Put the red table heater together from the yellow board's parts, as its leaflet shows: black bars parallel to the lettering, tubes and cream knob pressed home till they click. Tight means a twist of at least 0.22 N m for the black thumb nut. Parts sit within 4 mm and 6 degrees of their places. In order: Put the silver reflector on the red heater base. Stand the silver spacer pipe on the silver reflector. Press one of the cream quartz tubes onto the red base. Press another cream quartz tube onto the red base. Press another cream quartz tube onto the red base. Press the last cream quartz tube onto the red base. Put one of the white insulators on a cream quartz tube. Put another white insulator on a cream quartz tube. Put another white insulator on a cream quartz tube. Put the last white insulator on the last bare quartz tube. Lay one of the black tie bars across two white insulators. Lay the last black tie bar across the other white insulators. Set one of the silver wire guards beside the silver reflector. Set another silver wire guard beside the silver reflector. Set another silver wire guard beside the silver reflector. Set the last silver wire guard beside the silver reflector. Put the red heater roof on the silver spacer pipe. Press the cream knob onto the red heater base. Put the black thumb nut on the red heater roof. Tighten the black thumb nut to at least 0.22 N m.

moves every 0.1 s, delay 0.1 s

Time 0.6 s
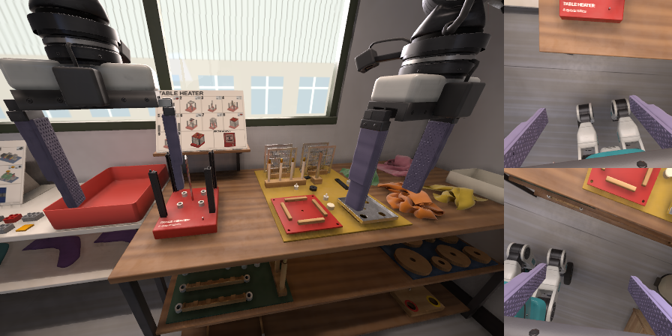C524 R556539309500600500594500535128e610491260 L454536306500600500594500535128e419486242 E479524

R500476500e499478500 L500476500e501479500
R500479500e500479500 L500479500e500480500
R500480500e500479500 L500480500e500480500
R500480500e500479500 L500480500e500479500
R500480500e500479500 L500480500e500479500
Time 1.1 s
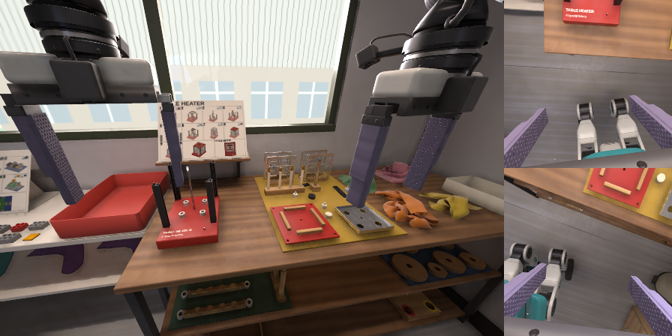C524 R556538309500600500594500535128e610490260 L454535306500600500594500535128e419486242 E479524

R500483500e501480500 L500483500e499480500
R500489500e502485501 L500489500e498484500
hold
hold
hold
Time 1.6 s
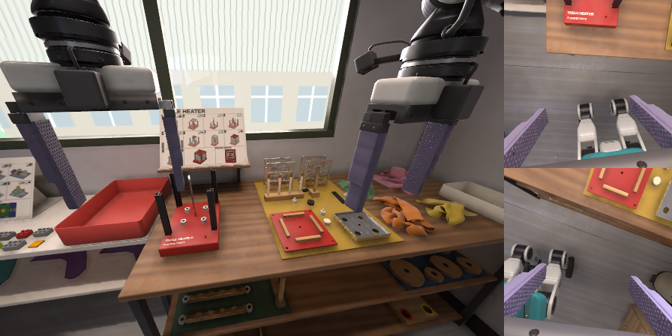C524 R556540309500600500594500535128e611490260 L454537306500600500594500535128e419485242 E479524

hold
hold
L500500500 B500500503
B500500512
B500500521
B500500520
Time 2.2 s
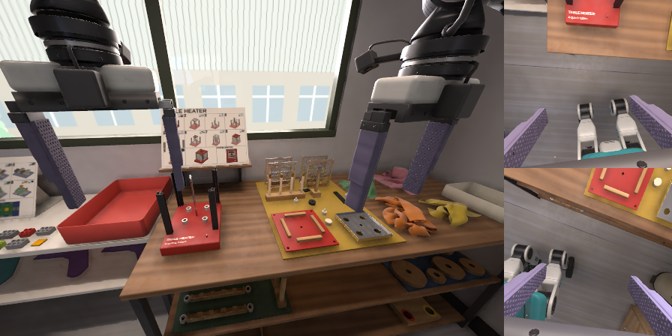C524 R556540309500600500594500535128e611490260 L454537306500600500594500535128e418485242 E479524

B502500509
B510500500
B523500496
B536500495
B547500495
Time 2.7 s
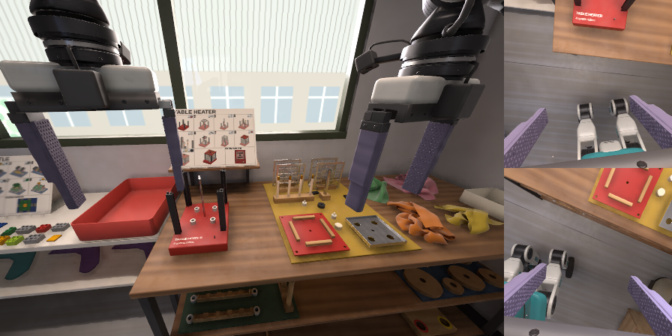C523 R556540309500600501594500535128e610490261 L454536307500600501594500535128e418485243 E479524

B555500494
B560499493
B562499493
B561500494
B557500494
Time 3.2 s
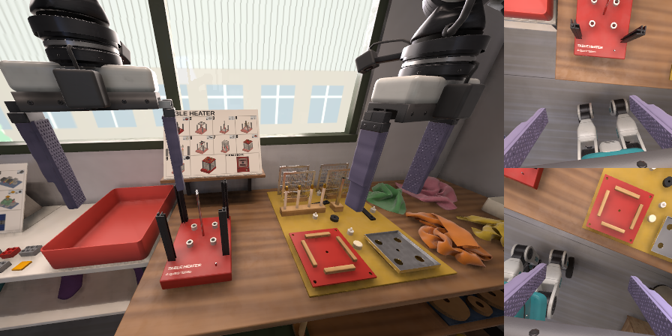C524 R556540309500600500594500535128e611490260 L454537306500600500594500535128e418485242 E479524

B550500494
B540500496
B528500497
B514500498
hold
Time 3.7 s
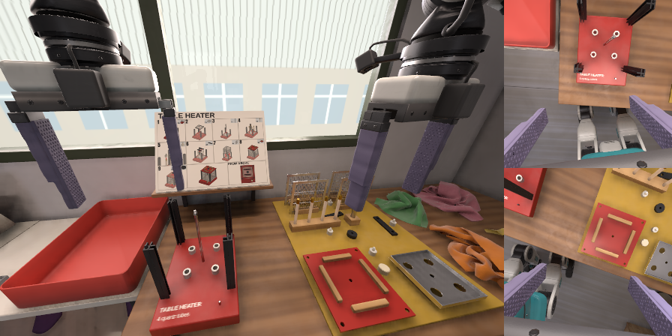C524 R556540308500600500594500535128e611490260 L454537306500600500594500535128e419485241 E479524

hold
hold
hold
hold
hold
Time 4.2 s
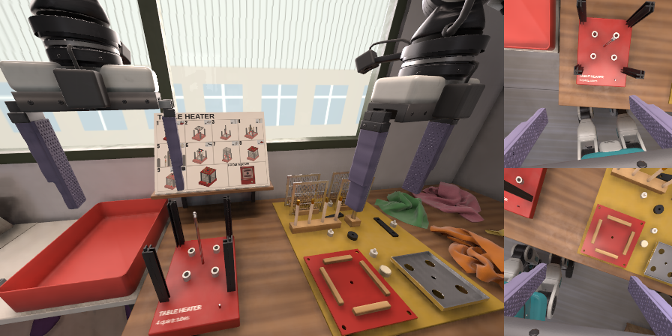C524 R556540309500600500594500535128e611490260 L454537306500600500594500535128e419485242 E479524

hold
hold
R498501500500500501500
R495502499499501503500
R492502498498502505500e501501498
R489503499498502507500e502500496
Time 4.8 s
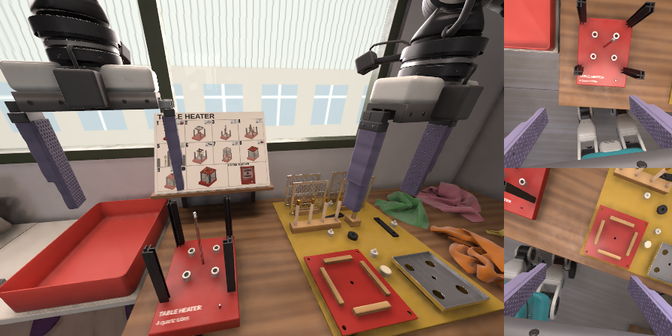C524 R554540308497600499594503534128e611490260 L454537306500600500594500535128e419485242 E479524

R486503498498503509500e503501496
R483504498497504511500e504503497
R479503498497505514500e505504496
R476501499496506516500e506504496
R474498499495507518500e506505496
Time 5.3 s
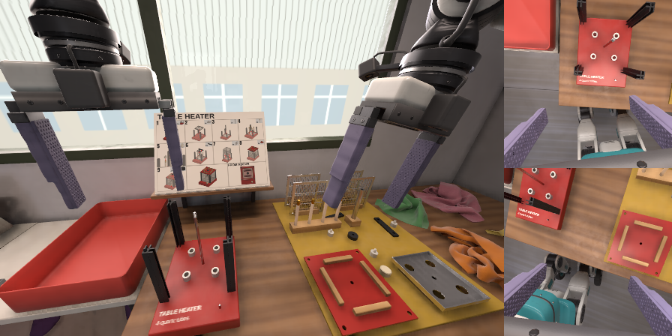C524 R545542307476597495593524526128e613491258 L454537306500600500594500535128e419485242 E479524

R471495501495509519500e506505495
R470491504494511521500e506506494
R470487507493514523500e508507494
R470483512492516525500e509508493
R473478518492518527500e509508493
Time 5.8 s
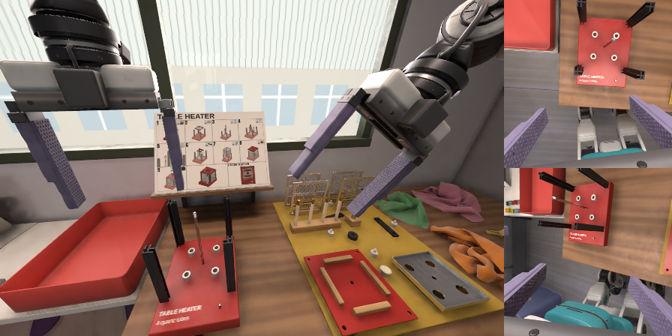C524 R529537309439579494579561502128e616494256 L454537306500600500594500535128e419485242 E479524

R478473524491520527500e509509493
R484470531489523528500e509510493
R492469539487526529500e509511493
R503471547486528529500e509512493
R516475554484530529500e509512493
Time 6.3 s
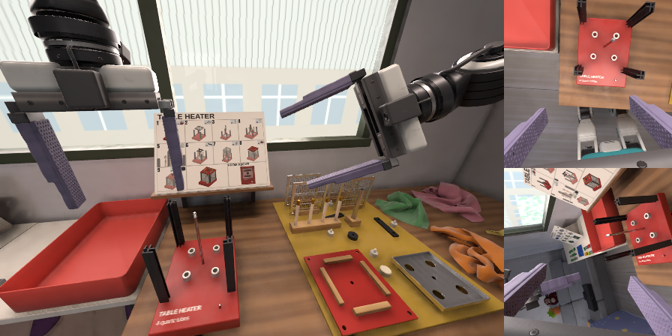C524 R521522326409538515530587462128e620499252 L454537306500600500594500535128e418485242 E479524

R529482559481532529500e510513493
R542493562478534528500e510513493
R554509562475536527500e509514493
R565527558472538526500e509515493
R572546550469538525500e509515493
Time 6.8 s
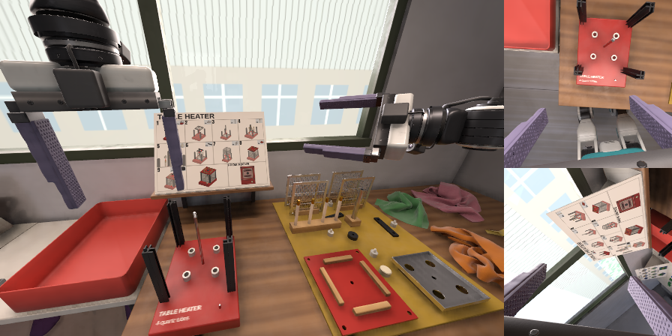C524 R542519359423508564452560435128e625505249 L454537306500600500594500535128e419485242 E479524

R575557538469537521500
R573549527474535515500
R571524519481534509500e500500493
R572501514486535507500
R574490507489536510500
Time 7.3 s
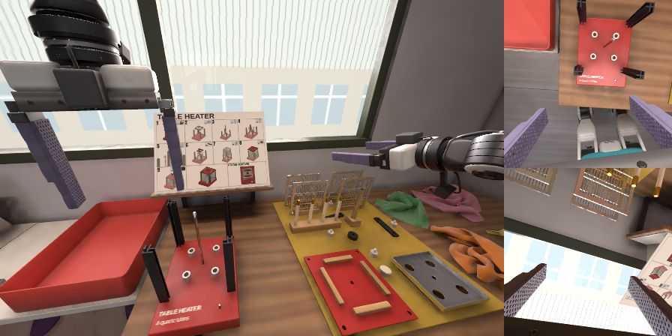C524 R582540376473528592406511469128e628511245 L454537306500600500594500535128e418485242 E479524

R575485499491538514500
R573484490493538516500e497494495
R569484480495538516500e498496495
R565483471497539517500e497495495
R560484463500540518500e496494495
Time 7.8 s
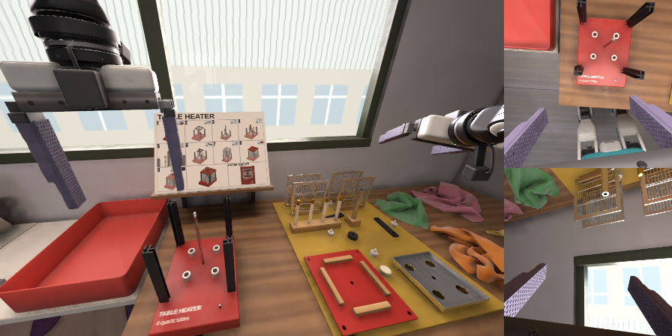C524 R621534370528543586409482538128e627508241 L454537306500600500594500535128e418485242 E479524

R551488460503540522500e497496497
R537495467507538528500e500499502
R523502479512534531500
R514507487514531531500
R509509490514529530500
